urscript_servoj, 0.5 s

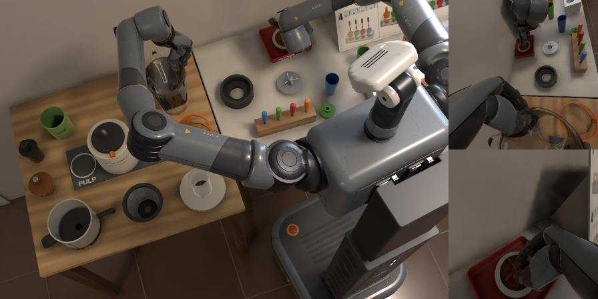R joints 87 32 -114 76 -123 61 -17, 624 -109 45, 39 24 -89, 35 -93 -10, 3, tips 16 31 124, 24 57 125, 6 45 65, -13 42 58. L joints 100 78 -110 83 -57 65 131, 559 291 276, -20 36 -91, -43 80 41, 0, tips 17 -42 123, 24 -56 124, 6 -56 124, -13 -51 121. Torso joints 678. Base. Camera -264 427 1629, 36 -10 -93, -44 -89 -8
servoj([1.5223, 0.5516, -1.9958, 1.3335, -2.1413, 1.0692, -0.2972]) # right
rq_move(247) # right
set_thumb([0.016, 0.031, 0.124]) # right
set_index([0.024, 0.057, 0.125]) # right
set_middle([0.006, 0.045, 0.065]) # right
set_ring([-0.013, 0.042, 0.058]) # right
servoj([1.7376, 1.3640, -1.9161, 1.4451, -0.9990, 1.1346, 2.2940]) # left
rq_move(255) # left
set_thumb([0.017, -0.042, 0.123]) # left
set_index([0.024, -0.056, 0.124]) # left
set_middle([0.006, -0.056, 0.124]) # left
set_ring([-0.013, -0.051, 0.121]) # left
set_torso([0.678])
set_base([0.000, 0.000, 0.0000])

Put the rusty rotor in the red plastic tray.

servoj([1.5198, 0.5517, -1.9976, 1.3336, -2.1444, 1.0671, -0.2934]) # right
rq_move(240) # right
set_thumb([0.016, 0.029, 0.124]) # right
set_index([0.024, 0.058, 0.125]) # right
set_middle([0.006, 0.045, 0.066]) # right
servoj([1.7451, 1.3612, -1.9175, 1.4458, -1.0058, 1.1427, 2.3024]) # left
rq_move(254) # left
set_thumb([0.023, -0.070, 0.108]) # left
set_index([0.022, -0.038, 0.115]) # left
set_middle([0.006, -0.042, 0.116]) # left
set_base([0.000, 0.000, 0.0001])
